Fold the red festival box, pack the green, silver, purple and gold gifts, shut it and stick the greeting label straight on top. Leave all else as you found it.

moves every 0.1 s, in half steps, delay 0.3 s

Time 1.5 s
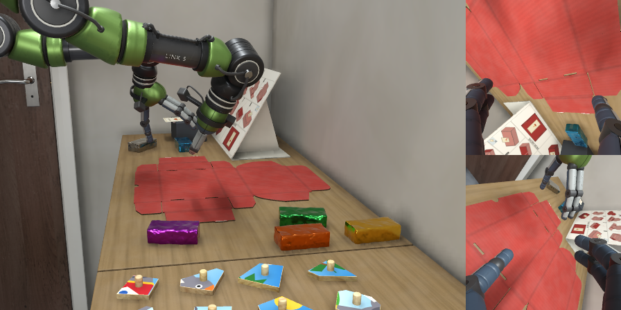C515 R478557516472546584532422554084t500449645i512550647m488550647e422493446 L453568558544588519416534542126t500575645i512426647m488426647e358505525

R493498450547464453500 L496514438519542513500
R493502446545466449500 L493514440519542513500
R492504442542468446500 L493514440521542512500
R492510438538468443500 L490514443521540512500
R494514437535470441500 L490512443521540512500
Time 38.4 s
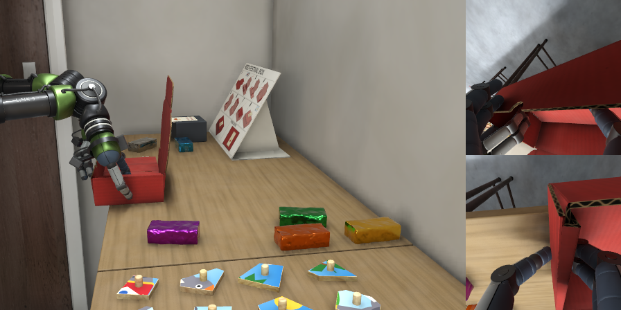C515 R436592504534594508479500598003t500505642i512525644m488525645e345533466 L415590536527584454551529581110t500565645i512438646m488439647e310532574

hold
Lt500496501
Rt500521485
hold
L494520501486502513500t500496501
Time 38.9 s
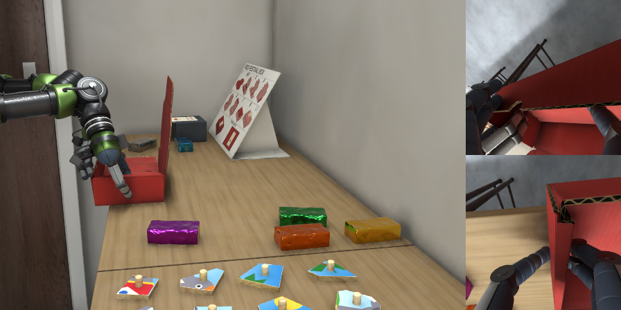C515 R436592504533594506479501598003t500503643i512524645m488523645e346533466 L416590536527585454551528582109t500564646i512438646m488438647e310532575

L493512514468516526500
L496502530446532540500m500504500
L500496544426544551500m500504500
L506494548420546551500t500494501i500505500m500501500
L512482536431528542500t500489500i500513500m500497500
L516466521448506530500t500496499
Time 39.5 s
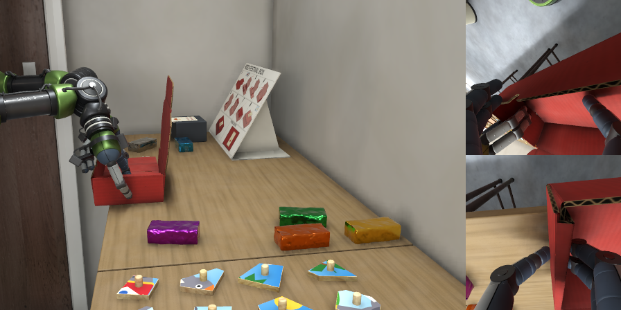C515 R436592504533594506479501598003t500503643i512524645m488524645e346533466 L416587539513580441554544571106t500561645i512438646m488438647e313533573

L525444513466484522500t500497499i500505500
R496496502t500518488i500491497m500486496 L532430512476474515500t500494500i500507500
Rt500513492i500495498m500490497 L537436503479468516500t500488500i500512500
L543446494477462517500t500487500i500512500
Rm500489497 L555460480473454519500t500488500i500512500
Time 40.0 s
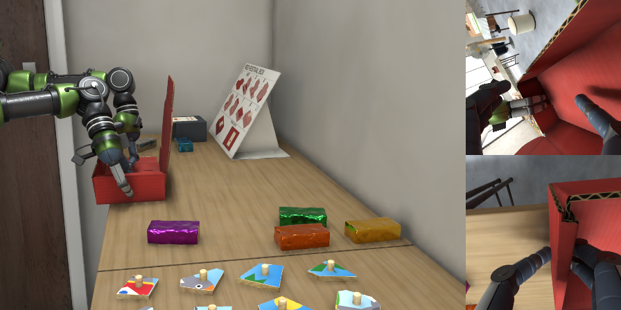C515 R436591506533594507479500598003t500504642i512526645m488525645e346533466 L421578546493551414544579543089t500550645i512450646m488437647e331532573

Rt500512493i500493499m500488497 L559470469470450522500t500498500i500502500m500502500
L561474459469448523500t500490498i500508499m500512501
L559476451470448522500t500496500i500505500m500506500
L554482436477456517500m500510499
L548488417482468513500t500501501m500509499
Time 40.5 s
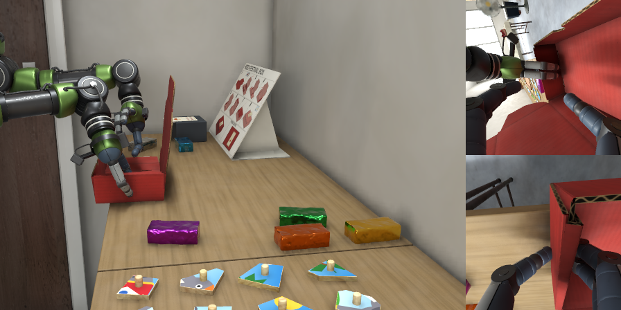C515 R436591505533594507479500598004t500505642i512527645m488526645e346533466 L431570542513536408522590538070t500537645i512463646m488438647e334532573

L543492397490482507500m500510499
L537496382i500501500m500512500
L531508385498496501500m500512500
L523518400m500512500
L512532435t500494499i500505500m500503500
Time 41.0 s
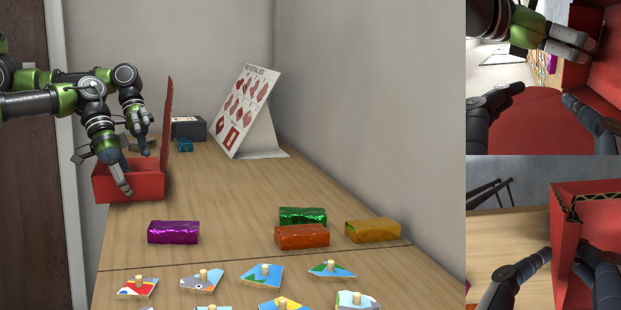C515 R436591505533594507479500598004t500505642i512527645m488526645e346533466 L444566523533525409503596528055t500533645i512468646m488455646e338531571

L505538467t500485496i500512498m500508499
L500542491t500501500i500500501m500501500
L497536499i500496500m500504500
L498524501i500493501
Rt500514490i500490497m500486496 Lt500514503
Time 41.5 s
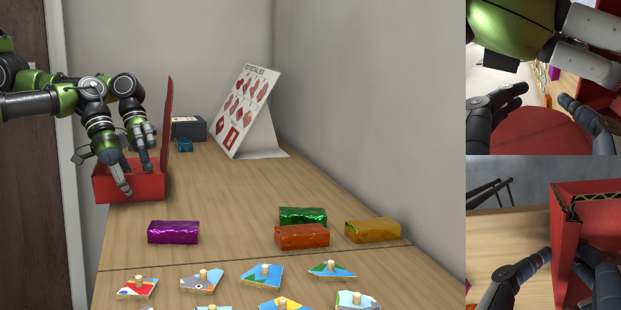C515 R436591505533594507479500598004t500505642i512527645m488526645e346533466 L447572510534525409503596527037t500524644i512475646m488466646e342530568

Rt500517488i500488496m500484495 Lt500518503
Rt500519487i500486496m500482495 Lt500522504
Rt500518487 L497512499t500525504
Lt500528504
Rm500482494 Lt500530504
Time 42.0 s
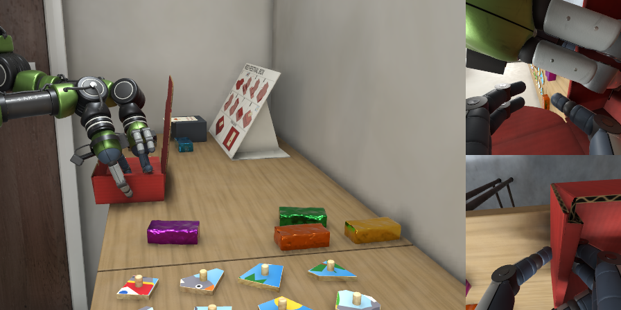C515 R436592505533594507479500598003t500505642i512526645m488525645e346533466 L447574510534525409503596527034t500519642i512468647m488468646e343530568

Lt500532503
Lt500534503
Lt500536502
Lt500538501
Lt500539500
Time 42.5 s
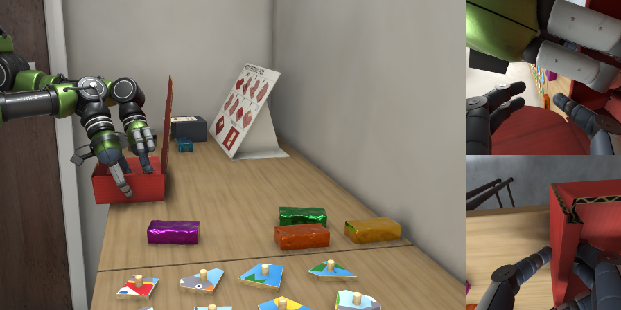C515 R436592505534594507479500598003t500505642i512526645m488525646e346533466 L447573510534525409503596527037t500522643i512468647m488468646e343530568

Lt500540500
Lt500541500
R500500500 L498526501
R500506500 L498534501
R500512500 L500540500
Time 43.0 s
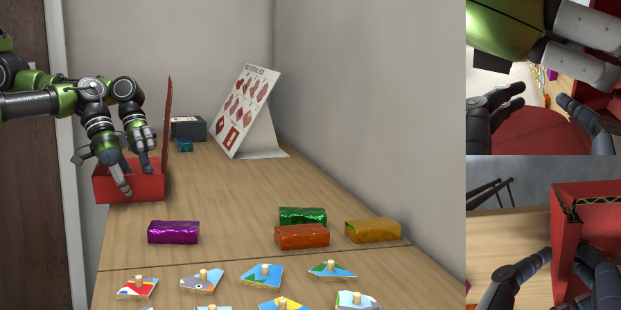C515 R436592505534594507479501598003t500505642i512526645m488525646e346533466 L447573510535525409503596527040t500525644i512468647m488468646e343530568

R500518500 L499542498
R500518500t500516489i500485496m500481494 L499542498t500540499
hold
R500512500
R500506500
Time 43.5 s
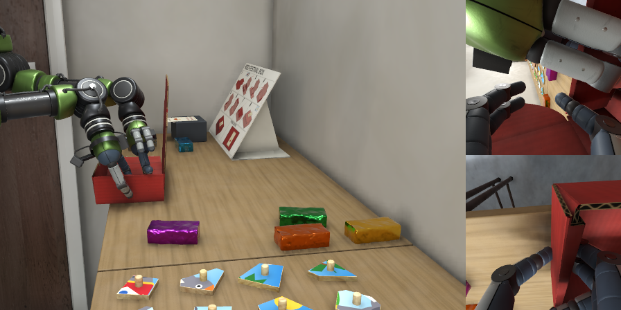C515 R436592505535594507479500598003t500506641i512527645m488525646e346533466 L447574510535525410504596528038t500523644i512468647m488468646e344530568

R500504500
R500504500
hold
hold
hold
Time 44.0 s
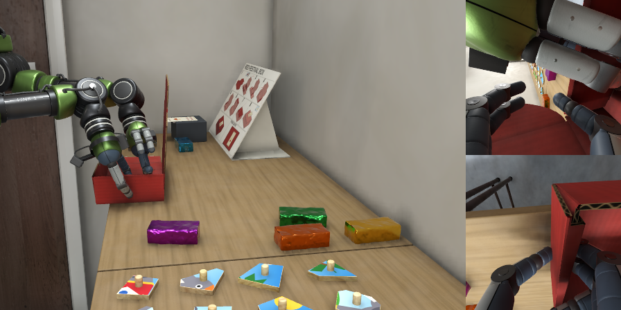C515 R436592505534594507479500598003t500505641i512527645m488525646e346533466 L447574510535525410504596528036t500521643i512468647m488468646e344530568

hold
hold
hold
hold
hold
Rt500516490i500485495
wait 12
Rt500515490m500481493
hold
hold
hold
hold
hold
hold
hold
hold
hold
hold
hold
Rt500515491
hold
hold
hold
hold
hold
R500502500t500510494i500489497m500486496
R500500500t500503498i500497499m500496499
R500498500t500499500i500501500m500501500
R500498500t500498500i500502500m500502500
R502496504501504502500t500497500i500504500m500503500
R503492507500508500500t500496500i500505500m500505500
R506484513500508500500t500478501i500513501m500513501
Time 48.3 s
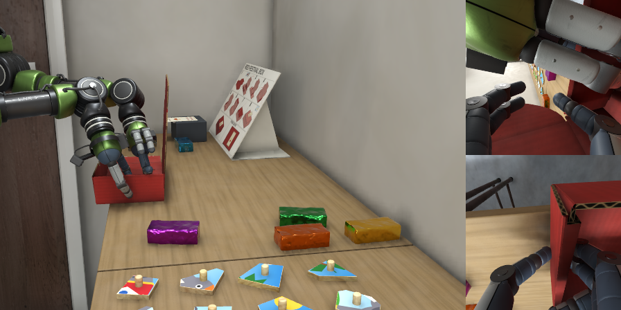C515 R436592505534594507479500598007t500503643i512527645m488526646e346533466 L447574510535525410504596528036t500522643i512468647m488468646e344530568

R504476514t500462501i500514501m500514501
R503458512t500469501i500509501m500509500
R504444509501502502500t500484501i500502500m500502500
R504454505i500497500m500497500
R505476502t500501501i500495500m500494500
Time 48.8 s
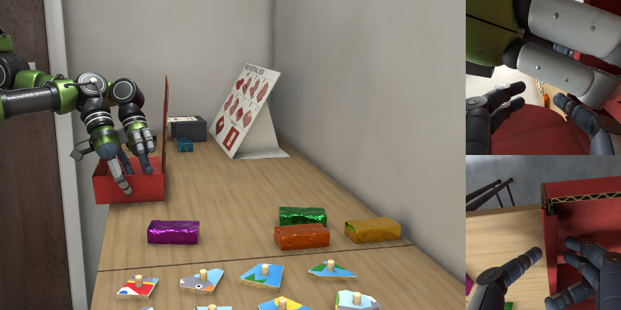C515 R435588508534594505483501599047t500475645i512540647m488539647e347533468 L447574510535525410504596528036t500522643i512468647m488468646e344530568

Ri500493500m500493500
Ri500493500m500494500
Ri500494500
hold
hold
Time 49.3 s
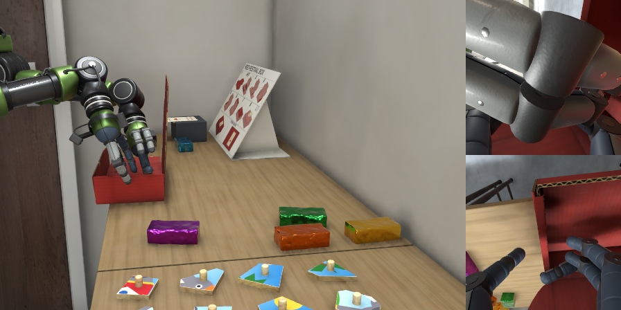C515 R435581509534594506484500599052t500467646i512537647m488535647e348533468 L447574510535525410504596528036t500522643i512468647m488468646e344530568

hold
R508504499
R510506498
hold
hold
hold
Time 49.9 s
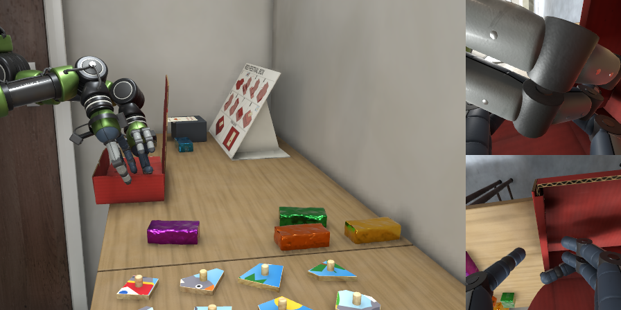C515 R436581509534594505484500599047t500467646i512532647m488532647e348533468 L447574510535525410504596528036t500522643i512468647m488468646e344530568

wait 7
R492476497528490503500t500501500
R478452495555478506500t500505499i500496499m500496499 L497534499
R467446491581468509500t500504500i500497500m500496500
R466460493591464512500t500511500i500489500m500489500
R473484512591464512500t500511500i500489500m500488500
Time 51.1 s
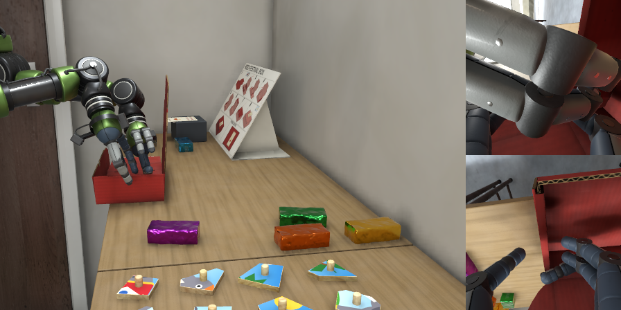C515 R436580509533594508483497598047t500467646i512532647m488532647e347533467 L447574510535525410504596527036t500521643i512468647m488468646e344530568

R484504532581468509500t500512500i500488500m500488500
R492526532555480506500t500505499i500497499m500496499
R500540520t500513495i500491497m500491497
R502544505510498502500t500502500i500499500m500499500
R503538501t500509497i500493498m500493498
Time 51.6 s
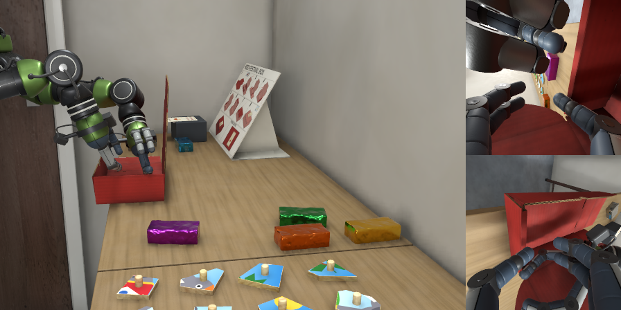C515 R428573512516569571462438569019t500482645i512519646m488518647e331532460 L447574510535525410504596528037t500522643i512468647m488468646e344530568

Rt500496503i500501502m500500502
R503518501t500499501i500498500m500498500
Rt500504499i500493498m500493498
Rt500490504i500500501m500501501
Rt500486505
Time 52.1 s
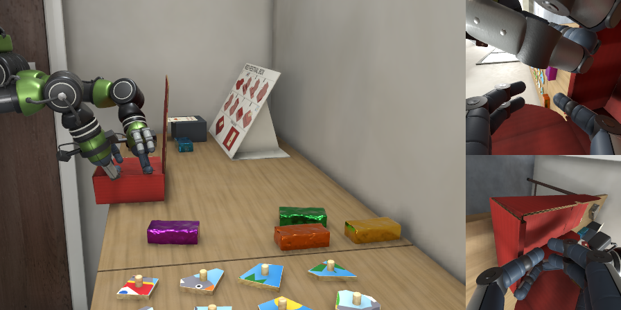C515 R428578513514563576461433563003t500493642i512514646m488513646e331532460 L447574510535525410504596528037t500522643i512468647m488468646e344530568

Rt500482507
Rt500481506
Rt500481506m500501500
Rt500480505
Rt500479506
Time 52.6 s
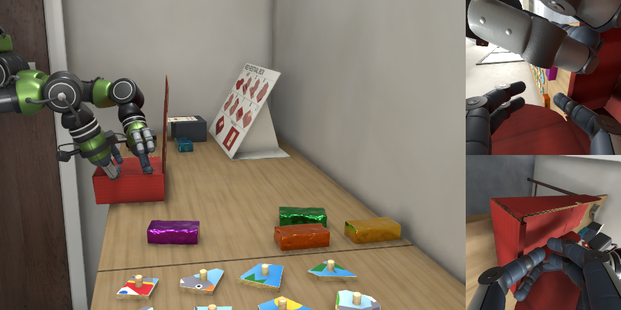C515 R427578514514564576461433563003t500493642i512514647m488514647e331532460 L447574510535524410504596528037t500522643i512468647m488468646e344530568

Rt500478505
Rt500477505
Rt500477505
Rt500476505
Rt500475505
Rt500475505
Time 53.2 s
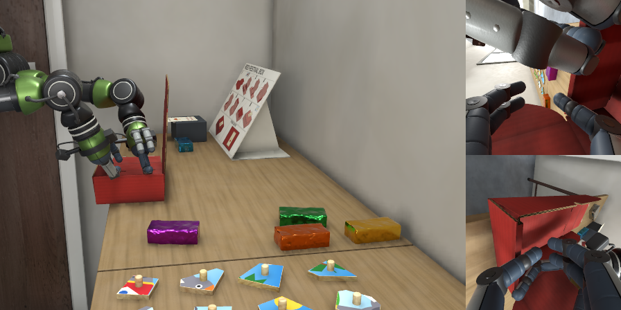C515 R427578514515564576461433564008t500489644i512514647m488514647e331532460 L447574510535524409504596527037t500522643i512468647m488468646e344530568

Rt500474505
Rt500474505 L498522501
Rt500473505 L498498501
Rt500473504 L497476503
Rt500472504 L496464511
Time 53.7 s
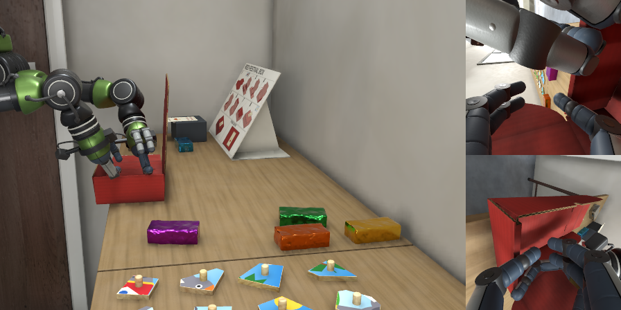C515 R427577514515564575461434564009t500488645i512514647m488514647e331532460 L447574510535524409505596527037t500522643i512468647m488468646e344530568

L490464542501502502500
Rt500471504 L477470589503502501500t500521497
R504508500503498503500t500471504 L460482626507504497500t500510498
R504486505t500471504 L444492639516510491500t500480502
R507474521502498504500t500464501i500509500m500509500 L432504641523514487500t500472502
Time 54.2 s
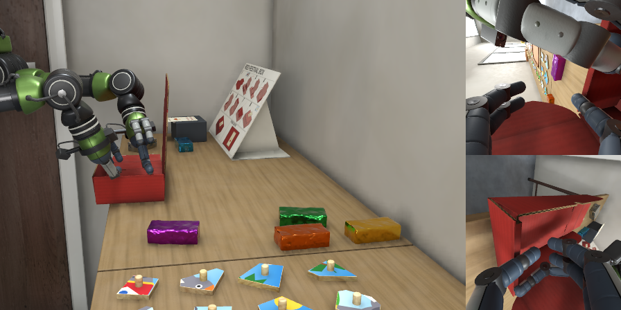C515 R428577513515564575462434564011t500486645i512514647m488514647e330532460 L446567513534525409503596528072t500557645i512468647m488468646e341531569

R510474546499500507500t500462497i500517500m500517500 L424512638530518484500t500475501
R507482569496500511500i500516500m500516500 L422516638534520483500
R504488582493502514500t500485497 L422516638537522479500
R502494582492502512500t500497499 L430520641540524477500
R501498576492502512500t500515502 L439524646544526476500
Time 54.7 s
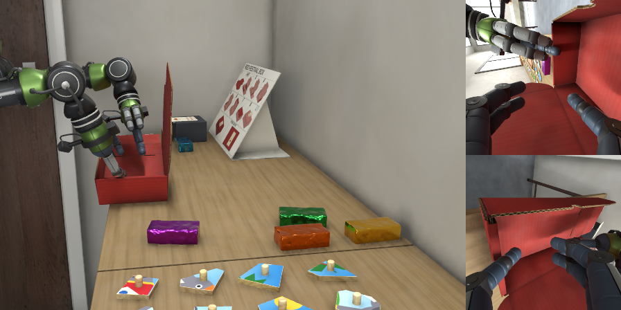C515 R429573516514565575463433565048t500456647i512521647m488521647e332533460 L435566539530533411511592538053t500538646i512468647m488468646e331533572

R501512561493500510500t500522502 L458528646549528473500
R501530541t500521501 L479532643554530469500
R499548522497500503500 L512538633558534467500
R498562510 L545542618561536466500
R499568503 L579546598563536465500
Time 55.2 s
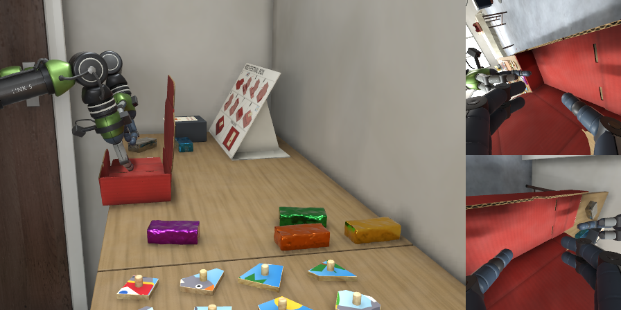C515 R430573533508570571470434569056t500458646i512532647m488532647e345533465 L421572572522556420536571560048t500533646i512468647m488468646e323533573

R499572498 L608548579565534464500
R497566497 L603540554553528472500
R493556494 L570524528534518483500
R493540494 L531508510
R491526495
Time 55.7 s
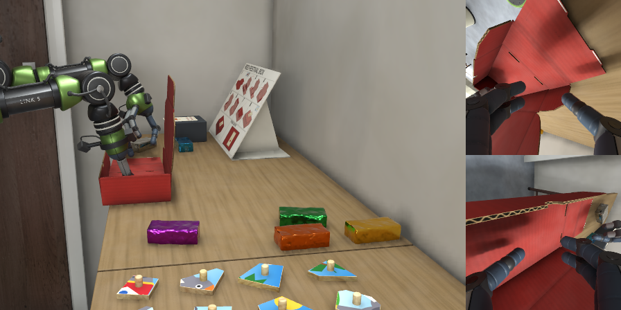C515 R430585535507571570471434569048t500466646i512532647m488532647e345533465 L432580593521578441564534569048t500533646i512468647m488468646e331532576

Rt500493502
Rt500490503
Rt500487503
Rt500485503
Rt500483503
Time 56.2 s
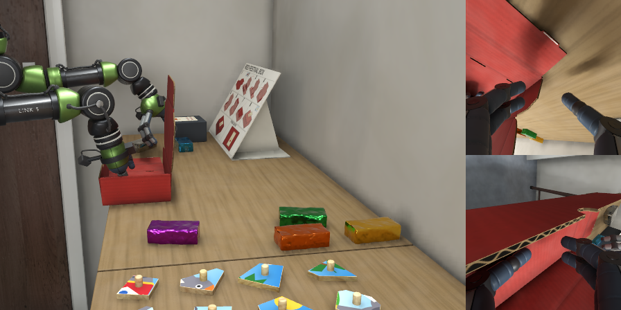C515 R430591534509571570470435570038t500476643i512532647m488532647e345533465 L441583597523584452571519568048t500533646i512468647m488468646e336531578

Rt500482503
Rt500480504 L500500500
Rt500479504 L500502500
Rt500477503
Rt500476503
Rt500475503
Rt500474503
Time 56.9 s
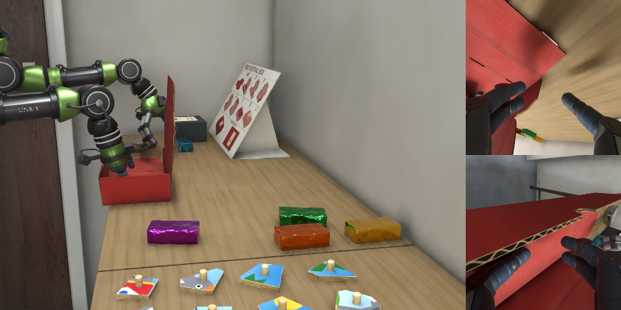C515 R430591534509571570470435570040t500474644i512532647m488532647e345533465 L441584597523584452571519568048t500533646i512468647m488468646e336531578

Rt500473502
R491516500t500472502 L500500496
R494500501t500471502 L504508470500496500500
R496486502t500470501 L510514439500492500500
R498484501t500470501 L507518413500492500500
L503516409502494499500
Rt500481499 L488512431
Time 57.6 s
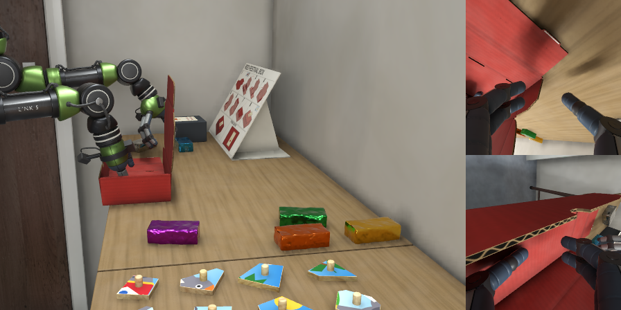C515 R429589535508571570470435569045t500469646i512532647m488532647e345533465 L441584595524584452570519568048t500533646i512468647m488468646e336531578

Rt500485499 L477506460499498498500
Rt500488499 L470502483
R498510495t500490499 L472500491
R495522494t500492499 L480500494500500500500
R492534493t500494499
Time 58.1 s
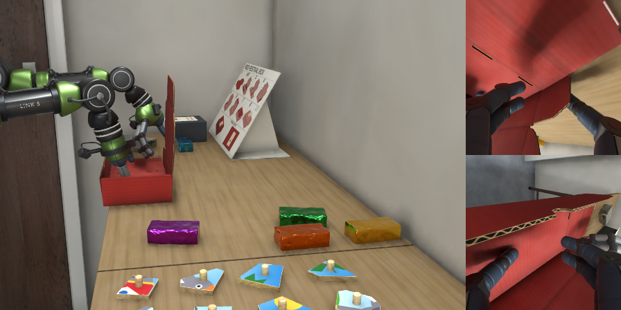C515 R430587535508571570470434569057t500457647i512532647m488532647e345533465 L440587581526584453568519571048t500533646i512468647m488468646e330532574

R492538493t500494500 Lt500499499
R489536496t500493500
R488532499t500490501 Lt500498499
hold
Lt500498500
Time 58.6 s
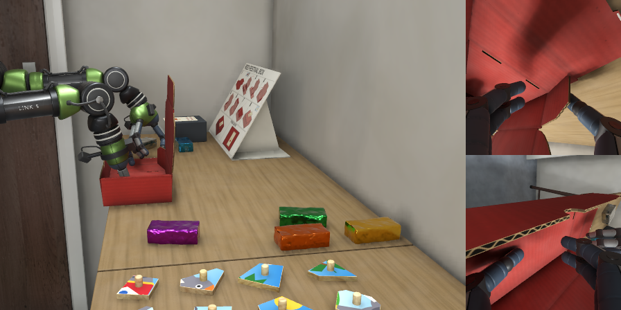C515 R430589534509571570469435570047t500467645i512532647m488532647e345533465 L437587580526584453568518571049t500534646i512468647m488468646e327533573

Rt500484504 Lt500498500
Rt500483504
Rt500482504
L496498495496498502500t500498500i500502500m500501500
Rt500481503 L492494486490492502500t500490498i500508498m500507499
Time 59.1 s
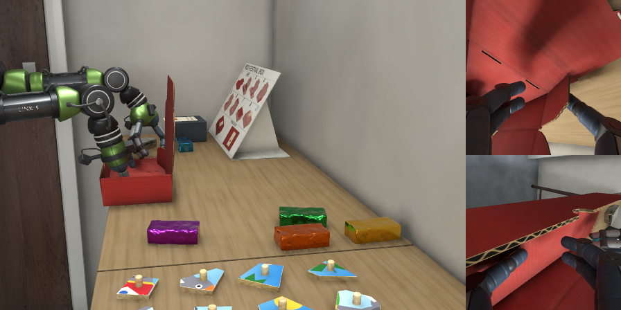C515 R431590534510571569469436570044t500471644i512532647m488532647e345533465 L437587580526584453568519571048t500533645i512468647m488468646e327533573

Rt500480503 L481490471484488503500t500483496i500513497m500512498
Rt500479503 L471490456479484503500t500476492i500518495m500518495
L469486441477484504500t500484495i500511497m500512497
Rt500478503 L475484430477482504500t500492497
L494484428479484503500t500514507i500492504m500492504
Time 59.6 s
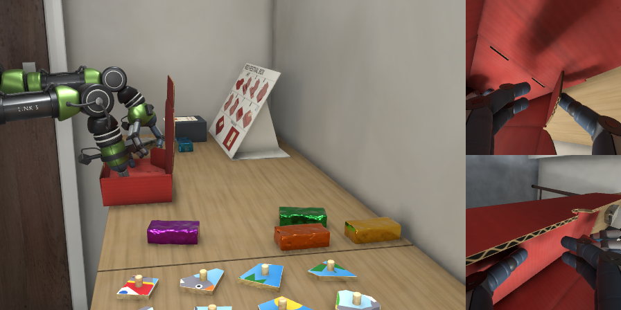C515 R431590534510571569469436570044t500470645i512532647m488532647e345533465 L434586576528581448563525573023t500519642i512480644m488479644e324533572

Rt500478503 L517488431479484503500t500518507i500491504m500491504
Rt500477502 L541494444479484503500t500518506
L557496461479486503500t500511503
L551500477484488503500
Rt500477502 Lt500503501
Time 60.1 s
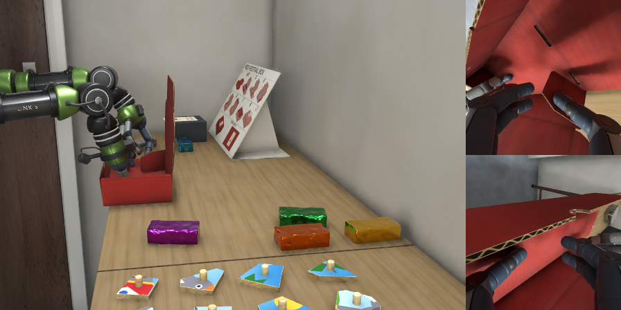C515 R430590534510571569469436570045t500469646i512532647m488532647e345533465 L433583562532574441554536576030t500525646i512478646m488478646e320533571

L503476497495496502500t500500501
Rt500476501 L473430499495498504500t500498499
Rt500475501 L444392503490498511500t500496499
L419380510479498521500t500496498
L400386517470496531500t500496498
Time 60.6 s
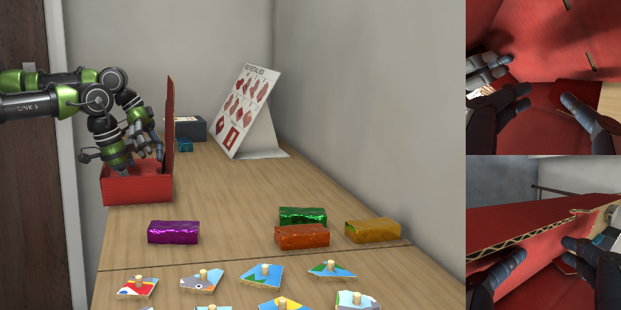C515 R430590534510571569469436570045t500469646i512532647m488532647e345533465 L439579558535569437548545575038t500532648i512477646m488476646e325533572

Rt500474501 L391394521464496536500t500496499
R485528505 L389416526458494543500
R479526503 L387448531453494547500
R472526502 L393490535452494550500
R465528500t500474500 L404532539454494549500
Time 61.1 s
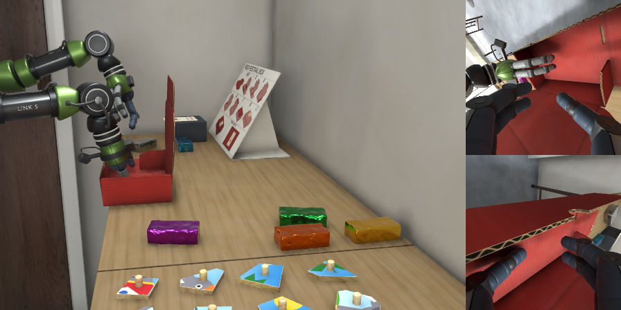C515 R430589534510571569469436570046t500469646i512532647m488532647e345533465 L422557560526563427536564568033t500526646i512477646m488476646e320533571

R461528496 L419572539460496542500
R460528494 L436608538468496532500
R464530494t500476500 L452632535476498524500
L460648533482498519500
L470626527489498514500
